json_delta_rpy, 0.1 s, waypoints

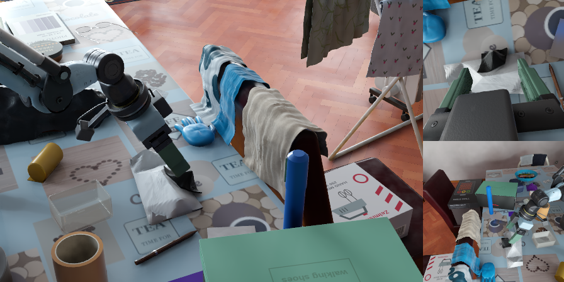R 331 195 747, 43 15 -89, 32 -95 0, 75. Camera 290 -704 1379, 10 82 -56, 99 -13 -1

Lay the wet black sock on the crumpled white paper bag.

{"arm": {"position": {"x": -21.1, "y": -7.3, "z": 50.0}, "rotation": {"roll": -0.2, "pitch": -0.2, "yaw": -0.6}}}
